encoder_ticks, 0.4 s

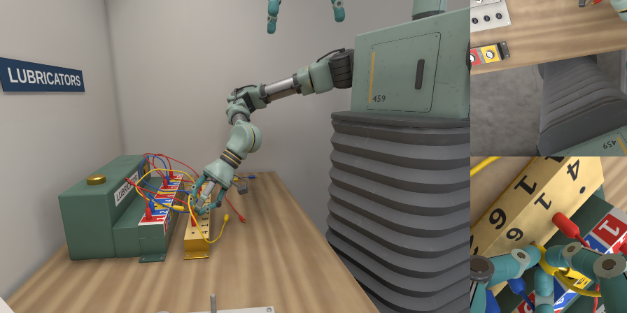R joints 69 52 -101 118 42 -77 110, 539 -244 75, 66 1 -75, 75 -1 66, 11, tips 0 -17 147, 11 -1 143, -13 2 145. L joints 129 9 -84 85 -98 129 -53, 382 -22 519, 0 0 -100, 0 -100 0, 142, tips 0 82 147, 71 -41 147, -71 -41 147. Torso joints 479. Base. Camera 713 440 384, -39 -89 -23, -91 40 -3
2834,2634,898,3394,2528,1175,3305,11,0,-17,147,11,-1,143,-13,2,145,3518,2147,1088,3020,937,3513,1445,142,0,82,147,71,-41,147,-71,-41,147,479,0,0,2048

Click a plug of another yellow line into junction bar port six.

2820,2633,898,3382,2511,1188,3304,0,0,-16,147,-6,-2,134,6,-3,135,3518,2146,1087,3019,937,3513,1444,142,0,82,147,71,-41,147,-71,-41,147,479,0,0,2048
